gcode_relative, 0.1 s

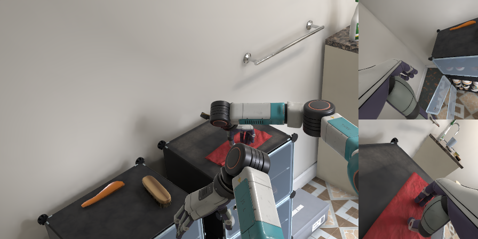R 417 -679 16, -1 -1 -100, -65 -76 1, 36, tips 15 22 122, 21 73 123, 4 73 123, -13 74 119, -28 75 107. L 519 -33 248, 0 0 -100, -100 0 0, 93, tips 15 10 122, 21 -103 119, 4 -105 123, -13 -106 119, -28 -102 98. Camera 446 761 1057, 11 -84 -54, -99 -6 -10

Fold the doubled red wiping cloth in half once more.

T1 G91 G1 X0.0 Y0.0 Z0.0 A0.0 B0.0 C0.0 S31.6
T1 M100 (thumb) 0.1 3.5 0.1
T1 M100 (index) 0.0 -4.0 0.0
T1 M100 (middle) 0.0 -3.0 0.0
T1 M100 (ring) 0.0 -3.8 0.0
T1 M100 (little) 0.0 -5.0 0.0
